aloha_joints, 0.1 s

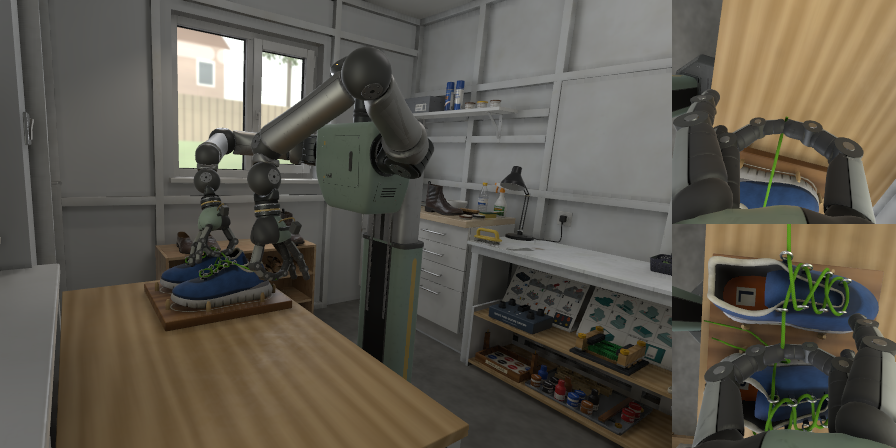R joints 95 42 -104 110 -56 11 152, 489 -74 909, -4 42 -91, 99 14 3, 0, tips 0 -8 129, 23 78 145, 0 4 130, -23 77 145. L joints 122 28 -133 115 -67 14 0, 471 232 927, -4 21 -98, 98 21 1, 0, tips 0 8 129, 23 -78 145, 0 -5 132, -23 -77 145. Torso joints 714. Base. Camera 876 1026 1216, -58 -80 -17, -82 58 5
[2.129, 0.490, -2.323, 2.005, -1.173, 0.252, -0.008, 0.00, 0.000, 0.008, 0.129, 0.023, -0.078, 0.145, 0.000, -0.005, 0.132, -0.023, -0.077, 0.145, 1.662, 0.728, -1.809, 1.923, -0.984, 0.193, 2.648, 0.00, 0.000, -0.008, 0.129, 0.023, 0.078, 0.145, 0.000, 0.004, 0.130, -0.023, 0.077, 0.145, 0.714, 0.000, 0.000, 0.000]

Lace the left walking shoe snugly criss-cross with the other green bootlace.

[2.131, 0.499, -2.328, 2.007, -1.175, 0.250, -0.015, 0.00, 0.000, -0.007, 0.117, 0.023, -0.078, 0.145, 0.000, 0.020, 0.112, -0.023, -0.077, 0.145, 1.663, 0.733, -1.809, 1.924, -0.984, 0.194, 2.645, 0.00, 0.000, 0.006, 0.119, 0.023, 0.079, 0.145, 0.000, -0.018, 0.112, -0.023, 0.078, 0.145, 0.714, 0.000, 0.000, 0.000]
